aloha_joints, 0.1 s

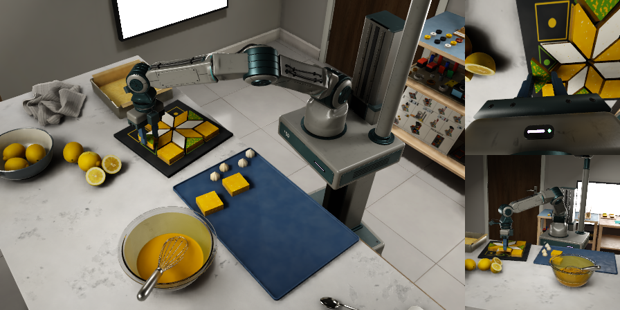R joints -15 55 -56 73 44 74 31, 660 -153 70, 0 0 -100, -95 -31 0, 35. Torso joints 509. Base. Camera 974 954 1004, -36 -65 -67, -87 49 1
[-0.253, 0.953, -0.969, 1.269, 0.770, 1.297, 0.549, 0.32, 0.509, 0.000, 0.000, 0.000]

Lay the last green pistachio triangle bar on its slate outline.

[-0.226, 0.968, -0.965, 1.239, 0.776, 1.300, 0.556, 0.31, 0.509, 0.000, 0.000, 0.000]
